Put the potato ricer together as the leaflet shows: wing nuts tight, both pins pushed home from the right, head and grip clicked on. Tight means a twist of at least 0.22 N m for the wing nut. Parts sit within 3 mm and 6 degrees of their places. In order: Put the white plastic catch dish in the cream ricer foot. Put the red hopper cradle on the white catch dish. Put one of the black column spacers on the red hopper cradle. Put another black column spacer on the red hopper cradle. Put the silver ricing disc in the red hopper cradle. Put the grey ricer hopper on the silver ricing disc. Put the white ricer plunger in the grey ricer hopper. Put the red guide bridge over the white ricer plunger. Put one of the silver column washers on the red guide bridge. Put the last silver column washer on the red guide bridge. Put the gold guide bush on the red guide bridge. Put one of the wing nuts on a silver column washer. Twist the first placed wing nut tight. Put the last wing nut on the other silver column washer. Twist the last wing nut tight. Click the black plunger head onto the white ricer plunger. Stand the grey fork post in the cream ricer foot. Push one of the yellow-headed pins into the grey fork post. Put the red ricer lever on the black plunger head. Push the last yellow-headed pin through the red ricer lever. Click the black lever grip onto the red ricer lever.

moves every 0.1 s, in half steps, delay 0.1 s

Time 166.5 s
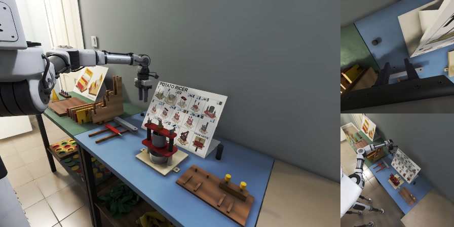C522 R458585487499600500578500438038e391523427

R484540567501434498500e537520510
R486544564501434498500
R487550562502434501500
R486560557502436501500
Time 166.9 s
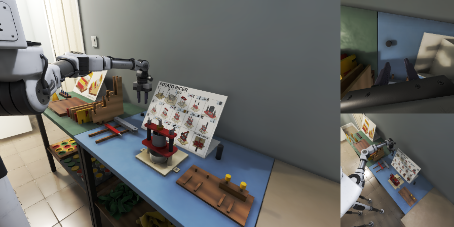C522 R455594501500600500598500482038e401528429

R488564551500436500500
R492564539500438500500
R497562525502446501500
R498548513503460500500
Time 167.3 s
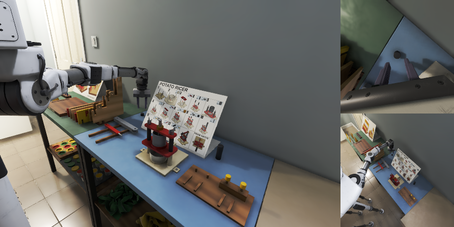C522 R453606509500600499598501521038e410536430

R498530506503474500500
R499512502
R501504498500498500500
hold
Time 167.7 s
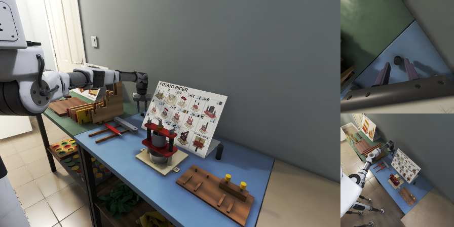C522 R452611510500600500593500537038e413540429

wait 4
R502506501
R502514501
R503524500
R500526500
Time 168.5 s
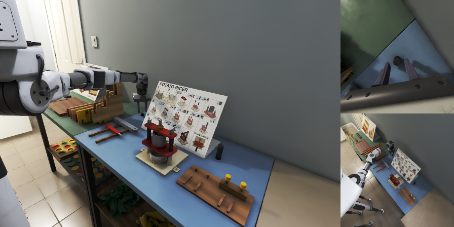C522 R453613510500600500593500537038e414542429

R500524500
R500518500
R500510500
hold
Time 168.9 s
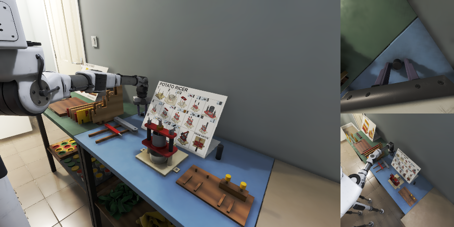C522 R453618510500600500593500537038e415544429

R500500500
R500500500500500500462
hold
hold
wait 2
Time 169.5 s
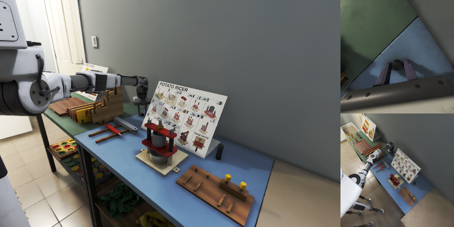C522 R453618510500600500593500537024e415544429

hold
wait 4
R500486500e496486502
R501470498e492476504
R502444494e476466505
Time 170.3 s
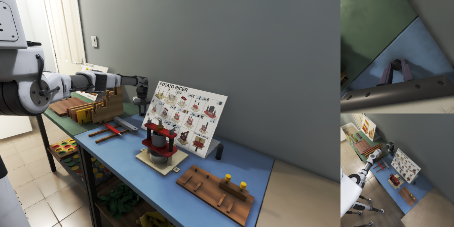C522 R453616510500600500593500537023e414541429

R506424485e464456506
R508410469e446446503
R514406453e439436496
R519412440
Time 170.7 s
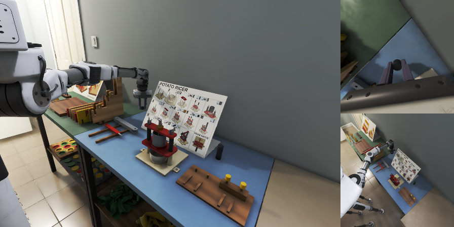C522 R454603507500600500593500537023e407534430

R521422429
R525426422
R525434417
R527440411
